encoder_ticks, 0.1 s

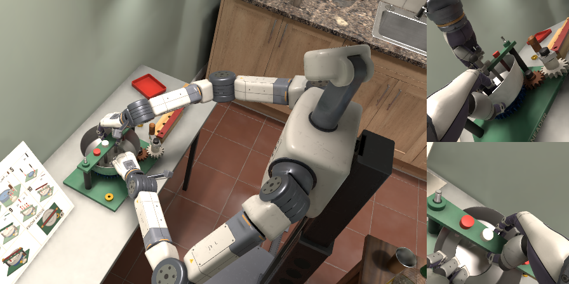R joints 69 4 -77 65 31 -74 68, 679 46 150, 3 0 -100, 100 -6 3, 36, tips 15 22 124, 23 73 125, 6 73 125, -10 40 64, -21 39 58. L joints 37 43 -61 100 30 -23 25, 589 91 98, 35 -28 -89, -70 56 -45, 4, tips 15 -37 125, 21 -57 125, 4 -56 125, -13 -54 122, -28 -56 110. Torso joints 766. Base. Camera 154 828 1227, 14 -66 -74, -91 -38 17
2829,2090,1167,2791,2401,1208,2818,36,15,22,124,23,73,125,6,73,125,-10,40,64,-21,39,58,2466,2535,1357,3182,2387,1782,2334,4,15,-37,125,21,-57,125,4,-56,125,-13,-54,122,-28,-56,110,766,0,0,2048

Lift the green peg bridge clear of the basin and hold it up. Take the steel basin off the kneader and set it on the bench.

2829,2090,1167,2792,2401,1207,2818,21,20,64,106,21,50,118,5,52,117,-10,40,61,-20,39,56,2466,2536,1357,3183,2387,1782,2334,0,15,-39,125,21,-58,125,4,-51,125,-13,-52,122,-28,-57,109,766,0,0,2048
